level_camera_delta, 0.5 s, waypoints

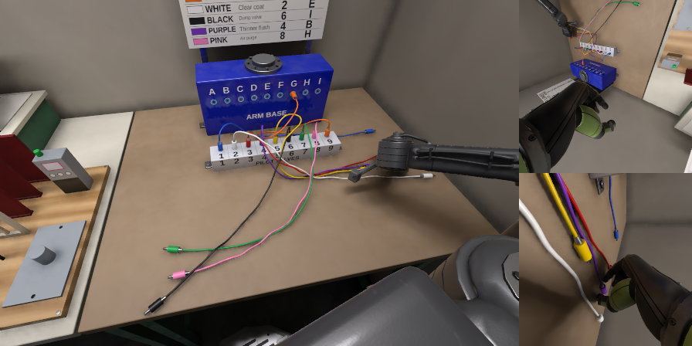R 409 493 469, 72 70 4, -5 -1 100, 15, tips 13 26 124, 15 68 125, 6 44 74, -10 40 66, -22 39 60. L -418 23 400, -37 59 72, -84 -54 1, 14, tips 15 -26 124, 15 -68 125, 6 -43 74, -10 -41 66, -22 -40 59. Base. Head -26 49. Camera 505, 0 75 66, 100 0 0

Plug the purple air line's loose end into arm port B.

R500503500499500500485t502508499i502492499m500500495r500500495l501501495 L501500501500500500499t500500500i500500500m500500500r500500500l500500500 B500500500 E501500
